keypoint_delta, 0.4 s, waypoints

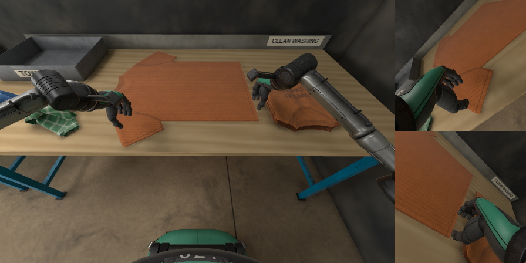R 237 401 459, 1 100 0, 0 0 100, 43, tips 15 18 124, 21 76 125, 4 76 125, -12 78 122, -28 80 109. L -249 383 352, 0 100 0, -13 1 -99, 44, tips 15 -18 124, 21 -76 125, 4 -77 126, -12 -78 122, -27 -80 108. Base. Head 0 45. Camera 485, 0 79 61, 100 0 0

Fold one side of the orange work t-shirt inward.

R494553505503500495503500504t500498500i500501500m500500500r500500500l500500501 L487564494499500495500500504t500502500i500499500m500500499r500500500l500500501 B500500500
